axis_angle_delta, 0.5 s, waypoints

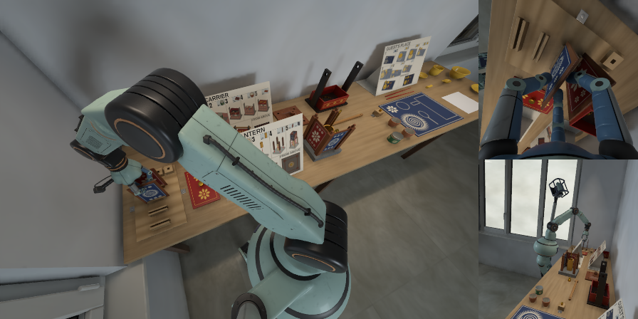R 451 357 951, -6 0 -100, 98 -18 -6, 25, tips 0 -20 147, 19 11 147, -18 10 147. Base. Head -32 57. Camera 28 173 1550, 46 -29 -84, -53 -85 0

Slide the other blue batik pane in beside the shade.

position: 0.0 0.0 0.1; gripper: 0.5; thumb: 0.0 1.2 0.0; index: -0.9 -0.5 0.0; middle: 0.9 -0.5 0.0
base: 0.0 0.0 0.0
head: 0.1 -0.1
